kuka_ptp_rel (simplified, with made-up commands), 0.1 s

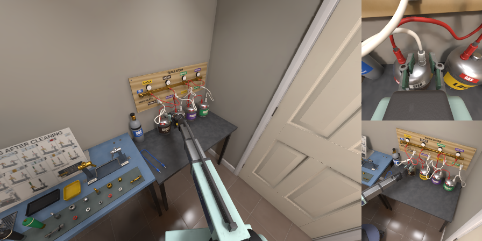R joints -9 85 141 141 59 -28 -63, 959 237 215, 78 53 -32, 56 -83 -1, 36. Torso joints 603. Head -4 38. Camera 41 165 865, 78 -5 -62, -6 -100 0

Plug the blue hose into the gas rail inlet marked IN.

PTP_REL {A1 0.48, A2 0.00, A3 -7.3, A4 -7.3, A5 -0.96, A6 -0.49, A7 1.59}
